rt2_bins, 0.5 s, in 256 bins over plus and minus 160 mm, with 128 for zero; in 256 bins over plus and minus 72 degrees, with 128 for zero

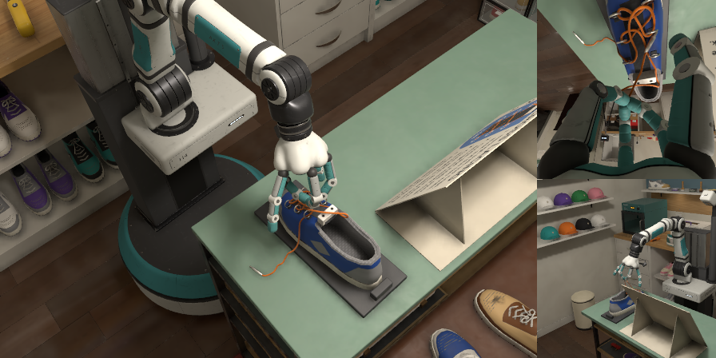R 633 -20 180, 39 -17 -91, 89 33 32, 0, tips 0 -6 135, 89 -29 145, 4 4 136, -7 5 134, -89 -29 145. Base. Camera 1087 -420 1114, -48 33 -81, 66 75 -8

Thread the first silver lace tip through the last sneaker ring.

0 118 145 151 121 132 151 255 128 128 128 128 128 128 128 128 128 128 128 128 128 128 128 128 128 128
